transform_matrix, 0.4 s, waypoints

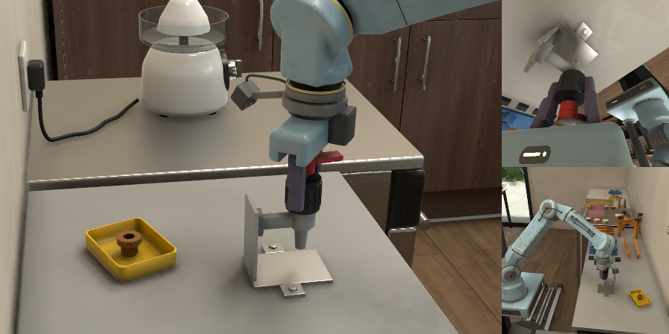R 574 -20 101, 0 0 -100, -58 -82 0, 37. Camera 820 789 495, -20 -89 -41, -98 20 3
matrix: 0.816 -0.578 0.003 0.574 -0.578 -0.816 0.000 -0.020 0.003 -0.002 -1.000 0.101; gripper: 0.037

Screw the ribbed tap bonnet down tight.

matrix: 0.781 -0.625 0.002 0.575 -0.625 -0.781 0.008 -0.021 -0.004 -0.008 -1.000 0.099; gripper: 0.000
